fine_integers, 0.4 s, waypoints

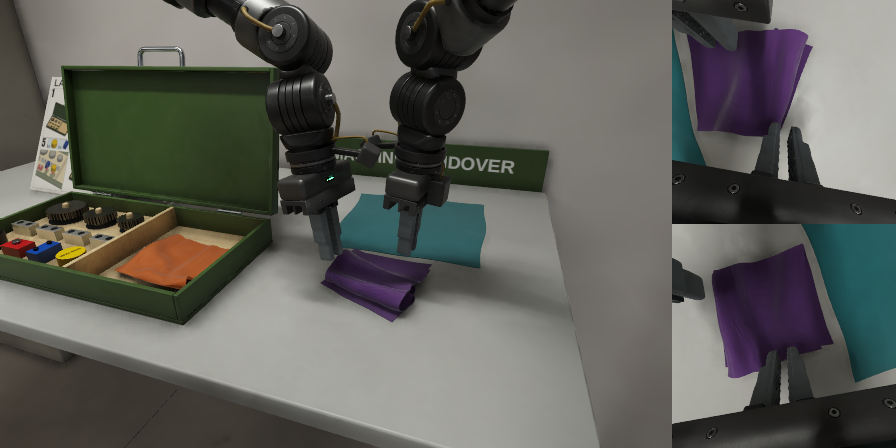R 509 -37 69, -1 7 -100, 100 9 -1, 10. L 429 47 71, 0 -20 -98, -100 1 0, 10. Base. Camera -8 -280 367, 73 53 -42, 58 -82 -2
50948,-3694,6854,-20809,-22738,-682,954,42909,4723,7112,21032,-21309,2125,1050,0,0,0

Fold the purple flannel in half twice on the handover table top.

53099,-3431,4453,-20624,-22590,-1124,384,41945,4339,5145,20622,-22851,944,386,-1,0,1
